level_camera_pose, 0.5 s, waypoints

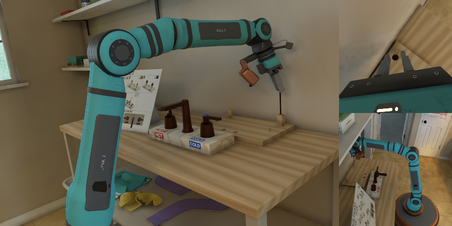R 391 213 1096, 34 94 -1, -4 0 -100, 30. Base. Camera 382, -3 23 97, 99 11 0
R598553524534594499496500400030 B500500500

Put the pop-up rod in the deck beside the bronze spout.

R598552524534594499496500400007
